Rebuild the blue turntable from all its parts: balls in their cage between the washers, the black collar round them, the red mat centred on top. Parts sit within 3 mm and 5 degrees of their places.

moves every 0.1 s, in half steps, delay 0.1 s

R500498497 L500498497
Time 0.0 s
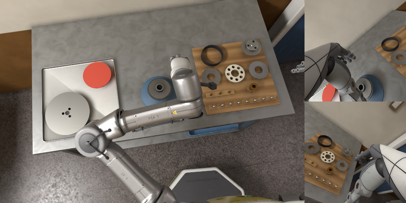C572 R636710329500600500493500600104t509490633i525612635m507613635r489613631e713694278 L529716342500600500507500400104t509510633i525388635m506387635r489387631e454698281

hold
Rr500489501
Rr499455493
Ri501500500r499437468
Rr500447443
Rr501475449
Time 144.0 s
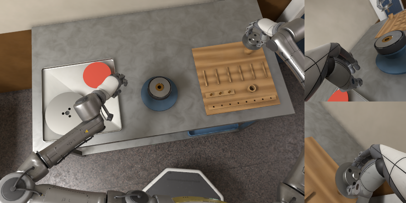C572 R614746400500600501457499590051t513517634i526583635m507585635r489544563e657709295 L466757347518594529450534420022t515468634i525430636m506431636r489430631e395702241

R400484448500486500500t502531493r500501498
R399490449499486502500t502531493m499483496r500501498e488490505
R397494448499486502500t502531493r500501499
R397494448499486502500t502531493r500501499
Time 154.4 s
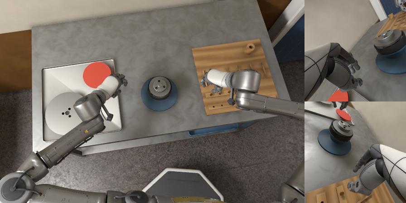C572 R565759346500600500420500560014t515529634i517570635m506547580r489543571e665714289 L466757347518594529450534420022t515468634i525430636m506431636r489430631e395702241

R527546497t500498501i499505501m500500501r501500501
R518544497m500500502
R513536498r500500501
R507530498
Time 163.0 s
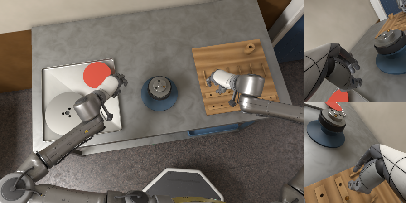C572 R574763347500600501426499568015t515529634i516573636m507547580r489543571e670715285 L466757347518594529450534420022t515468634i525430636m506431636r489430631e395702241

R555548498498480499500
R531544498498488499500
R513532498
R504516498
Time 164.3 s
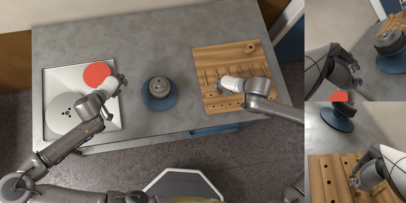C572 R582777347500600500420500560003t516537635i517564636m507547580r489543571e674722281 L466757347518594529450534420022t515468634i525430636m506431636r489430631e395702241

Rt501505500i501494500
Rt500501500
Rt501505498i501494498m500500499r500500499
Rt501509497i501491496m500500497r500500497
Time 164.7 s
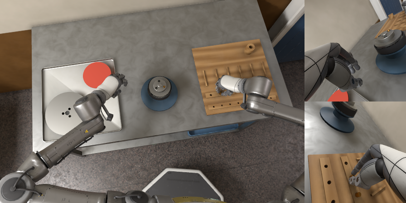C572 R582777347500600500420500560000t516538635i518561636m507547580r489543571e674722281 L466757347518594529450534420022t515468634i525430636m506431636r489430631e395702241

Rt501511496i501490496m500500496
R501496498t501512496i501489496r500500497
R501484498t501511497m500500497r500500497
R498466499t501510497m500500497r500500497
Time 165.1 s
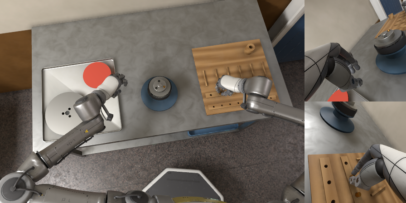C572 R582777347500600500420500560000t517540634i517561636m507547577r489543568e674722281 L466757347518594529450534420022t515468634i525430636m506431636r489430631e395702241

R491442498500502500500t501510497m500500497r500500497
R479424497500504500500t501511497m500500497r500501497e488458511
R456420496500508500500e469456526
R432424496500508500500t501511497m500500497r500501497e456462539
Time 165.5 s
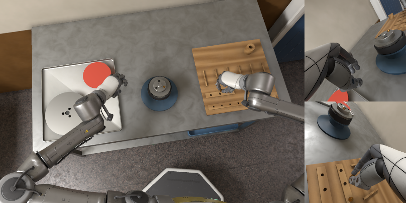C572 R579764347500600500421500562000t517539634i517561636m507547573r489544564e673716282 L466756347518594529450534420022t515468634i525430636m506431636r489430631e395702241

R412440498500508500500t501510497m500500497e440474551
R401454498500510500500e430480556
R396470497500510500500t501510497m500501497r500501499e420486558
R395478496502510501500t501510497r500502499e415492556
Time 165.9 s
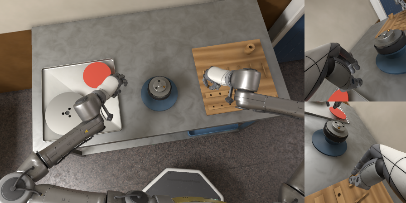C572 R557753347501600499426501567000t517539634i517561636m507548569r489545561e657708294 L466757347518594529450534420022t515468634i525430636m506431636r489430631e395702241

R393482495502510501500t501510497e410492552
R392484496502510501500t501510497e406490548
R392482496502510501500t501510497
R392482496502510501500t501510497
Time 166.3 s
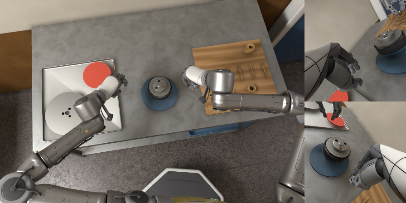C572 R534749347500600499431501573000t517539634i517561636m507548568r489546560e638706304 L466757347518594529450534420022t515468634i525430636m506431636r489430631e395702241

R393484495502510501500t501510497
R395484496502508501500t501510497
R405488497502506501500t501510497
R420496497502504501500t501510496e416496512
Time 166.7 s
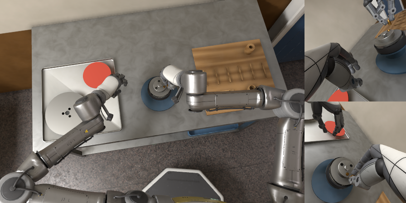C572 R512746346500600499436501577000t517539634i517561636m507548568r489546560e617704310 L465757347518594529450534420022t515468634i525430636m506431636r489430631e395702241

R449510498t501510497e447502507
R474518499t501510497
R494514498502502501500t501510497
Rt501511497
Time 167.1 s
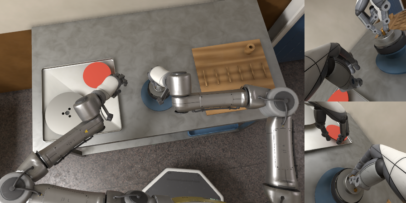C572 R505749346500600499437501578000t517539634i517560636m507548568r489546560e609704310 L466757347518594529450534420022t515468634i525430636m506431636r489430631e395702241

Rt501511497
R501498498t501511497
Rt501510497
R501500498t501510497
R503502497t501510497
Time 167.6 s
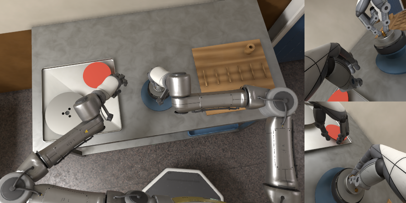C572 R505749346500600500437500578000t517539634i517561636m507548568r489546560e609705311 L465757347518594529450534420022t515468634i525430636m506431636r489430631e395702241

R503502497t500510497
R503504497t500510497
R501504498t500511497
R501506498t500511497
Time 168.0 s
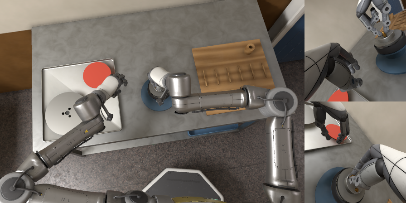C572 R505751346500600500437500578000t517539634i517561636m507548568r489546560e609705311 L466757347518594529450534420022t515468634i525430636m506431636r489430631e395702241

R503504497t500511496
R503504497t500511496
Rt500510496
Rt500510497
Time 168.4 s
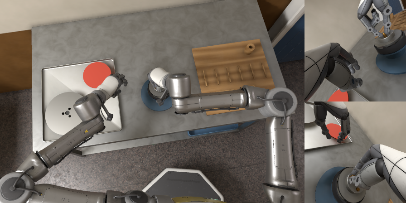C572 R505752346500600500437500578000t517540634i517561636m507548568r489546560e610706311 L466757347518594529450534420022t515468634i525430636m506431636r489430631e395702241

Rt500510497
Rt500511497
Rt500508498i501492498
R503500497t500503499i500497499
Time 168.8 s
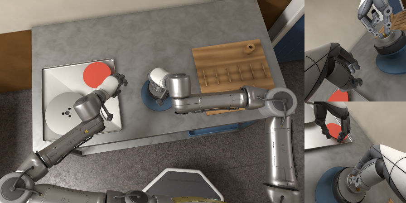C572 R505752346500600500437500578000t517539634i517560636m507548568r489546560e610706311 L466757347518594529450534420022t515468634i525430636m506431636r489430631e395702241

Rt500499500i500500499
R501500498i500501500
Rt500499500i500501500
Ri500501500
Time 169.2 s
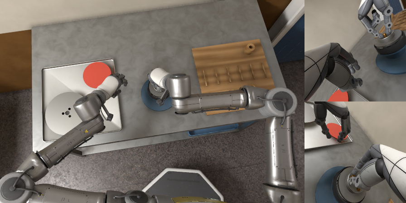C572 R505752346500600500437500578002t516538635i517562636m507548568r489546560e610706311 L466757347518594529450534420022t515468634i525430636m506431636r489430631e395702241

Rt500497500i500503500
Rt499494499i499508499m500500502r500499503
R503496497t499492500i499510500m500500505r500498506
R505484497i499507500m500497506r500497507
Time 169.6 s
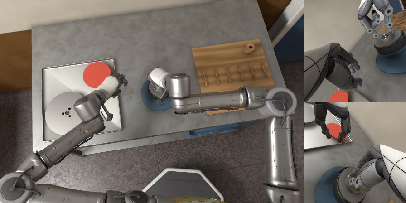C572 R505752346500600500437500578008t516534634i517567635m507548569r489546562e610706311 L466757347518594529450534420022t515468634i525430636m506431636r489430631e395702241

R513474498500498500500m499499507r500498507
R541478499500496500500t500499500m499501505
R572488499500496500500m500501505r500500503
R597502502500494500500m500500502
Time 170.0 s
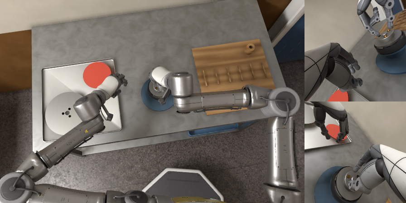C572 R510749346500600500436500577015t515529634i516572636m507547577r489543570e617705310 L465757347518594529450534420022t515468634i525430636m506431636r489430631e395702241

R609512502500492500500m500500502e599514480
R612520502500492500500m500500502e603514473
R613520501500492500500
R613520501498490499500
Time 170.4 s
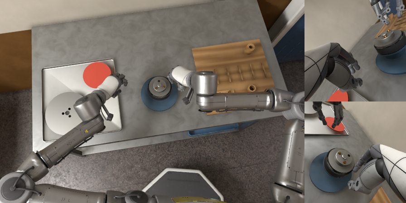C572 R529751347500600501432499574015t515529634i516572636m507547579r489543571e634707306 L466757347518594529450534420022t515468634i525430636m506431636r489430631e395702241

R613520501498490499500
R612520502498490499500
R612520502498490499500
R614520503498490499500e577502445
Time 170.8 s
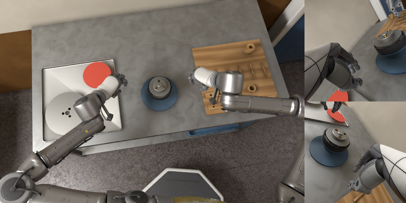C572 R555756348500600501427500568014t515529634i516572636m507547580r489543571e658711294 L466757347518594529450534420022t515468634i525430636m506431636r489430631e395702241

R613520501500490500500
R612524502500490500500
R608530501498492499500
R597540502498494499500
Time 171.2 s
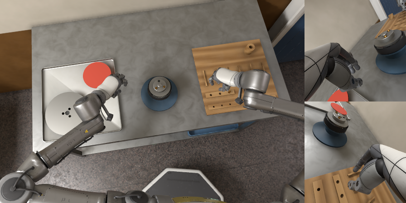C572 R576760348500600501422499563014t515529634i516572636m507547580r489543571e670712284 L466757347518594529450534420022t515468634i525430636m506431636r489430631e395702241

R581548501500494500500
R552548501
R525542498
R510526498498500499500
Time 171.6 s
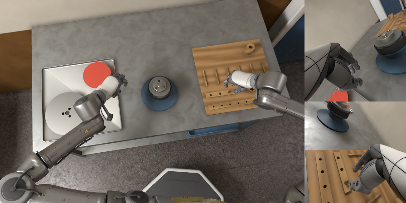C572 R593771349500600501420499560014t515529634i516572636m507547580r489543571e679717275 L466756347518594529450534420022t515468634i525430636m506431636r489430631e395702241

hold
hold
hold
R500510497t501504500i500496500
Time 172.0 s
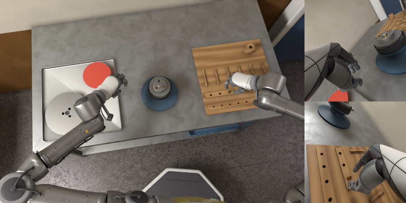C572 R593773349500600500420500560014t515529634i516572636m507547580r489543571e679718275 L466757347518594529450534420022t515468634i525430636m506431636r489430631e395702241

R500522497t501505500i500494500
R500522497t501505500
R501512498t501504500i501494500
Rt501504500i501494500
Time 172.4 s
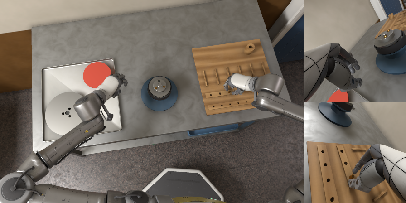C572 R593777349500600500420500560006t516535634i517566636m507547580r489543571e679720276 L466757347518594529450534420022t515468634i525430636m506431636r489430631e395702241

Rt501504500i501494500
Rt501504500i501494500
Rt501504500i501494500
Rt500503499i500496498
